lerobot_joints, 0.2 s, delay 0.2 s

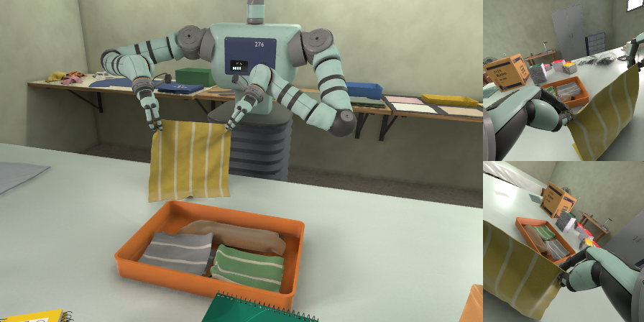R joints 35 72 -36 126 77 -59 56, 434 -193 212, -2 26 -97, 91 40 9, 0, tips 12 47 100, 19 47 105, 2 42 103. L joints 41 29 -62 141 47 -128 151, 346 4 211, 20 -48 -85, -96 -25 -8, 0, tips 16 -41 102, 19 -47 106, 6 -39 102. Torso joints 282. Base. Camera 1253 263 470, -90 -22 -37, -25 97 3
{"right_j1.pos": 34.6, "right_j2.pos": 72.2, "right_j3.pos": -36.0, "right_j4.pos": 126.5, "right_j5.pos": 76.6, "right_j6.pos": -58.7, "right_j7.pos": 56.0, "right_grip.pos": 0, "right_thumb_x.pos": 12.4, "right_thumb_y.pos": 46.8, "right_thumb_z.pos": 99.6, "right_index_x.pos": 19.3, "right_index_y.pos": 46.9, "right_index_z.pos": 105.2, "right_middle_x.pos": 1.7, "right_middle_y.pos": 42.1, "right_middle_z.pos": 103.0, "left_j1.pos": 41.2, "left_j2.pos": 28.6, "left_j3.pos": -61.5, "left_j4.pos": 141.2, "left_j5.pos": 46.8, "left_j6.pos": -128.5, "left_j7.pos": 151.5, "left_grip.pos": 0, "left_thumb_x.pos": 15.8, "left_thumb_y.pos": -41.5, "left_thumb_z.pos": 101.9, "left_index_x.pos": 18.6, "left_index_y.pos": -46.8, "left_index_z.pos": 105.6, "left_middle_x.pos": 5.8, "left_middle_y.pos": -39.0, "left_middle_z.pos": 102.4, "t1.pos": 281.6, "forward.pos": 0.0, "left.pos": 0.0, "turn_left.pos": 0.0}

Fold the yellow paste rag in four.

{"right_j1.pos": 29.5, "right_j2.pos": 74.1, "right_j3.pos": -36.3, "right_j4.pos": 128.4, "right_j5.pos": 74.5, "right_j6.pos": -56.4, "right_j7.pos": 54.9, "right_grip.pos": 0, "right_thumb_x.pos": 17.1, "right_thumb_y.pos": 66.6, "right_thumb_z.pos": 85.8, "right_index_x.pos": 15.6, "right_index_y.pos": 24.1, "right_index_z.pos": 93.1, "right_middle_x.pos": 4.1, "right_middle_y.pos": 35.1, "right_middle_z.pos": 99.1, "left_j1.pos": 33.2, "left_j2.pos": 24.2, "left_j3.pos": -63.3, "left_j4.pos": 140.0, "left_j5.pos": 38.2, "left_j6.pos": -126.7, "left_j7.pos": 146.4, "left_grip.pos": 0, "left_thumb_x.pos": 17.6, "left_thumb_y.pos": -67.8, "left_thumb_z.pos": 84.3, "left_index_x.pos": 15.6, "left_index_y.pos": -22.4, "left_index_z.pos": 92.4, "left_middle_x.pos": 4.4, "left_middle_y.pos": -33.3, "left_middle_z.pos": 99.1, "t1.pos": 281.3, "forward.pos": 0.0, "left.pos": 0.0, "turn_left.pos": 0.0}
